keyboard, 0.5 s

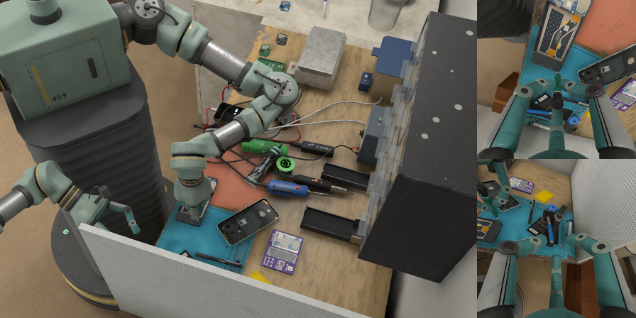R -250 1118 552, 78 50 -38, -51 15 -85, 36, tips 0 -26 146, 23 13 147, -22 12 146. L -97 1166 663, 1 100 0, 82 0 57, 6, tips 0 14 146, 10 -5 146, -8 -3 146. Base. Camera 1259, 1 82 58, 100 -1 0

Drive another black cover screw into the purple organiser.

L> d2 s3 q61 z28
